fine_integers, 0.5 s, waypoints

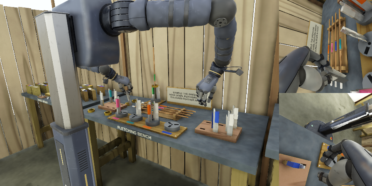R 425 -398 941, 27 18 -95, -93 29 -21, 21, tips 15 29 124, 23 65 125, 6 65 125, -10 40 66, -21 39 60. L 378 144 938, 40 20 -90, -58 81 -8, 6, tips 15 -37 124, 24 -58 125, 8 -57 125, -10 -42 56, -22 -42 51. Base. Camera -421 -744 1221, 70 67 -24, 68 -73 -6
42516,-39791,94060,-16975,22398,-215,2130,1487,2882,12390,2326,6482,12523,620,6541,12520,-996,4010,6595,-2142,3895,5955,37804,14365,93770,-8508,25467,869,591,1538,-3654,12379,2395,-5753,12507,754,-5738,12471,-979,-4212,5612,-2199,-4171,5107,0,0,0

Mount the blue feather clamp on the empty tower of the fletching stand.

43770,-44364,93460,-22785,21509,-43,2135,1498,2951,12396,2307,6444,12523,617,6546,12517,-1013,4076,6456,-2083,3923,5877,33780,10615,93270,-14665,25833,-6211,0,1803,-5997,11363,2161,-4621,12058,543,-4621,11912,-991,-4195,5665,-2168,-4172,5098,3,0,0
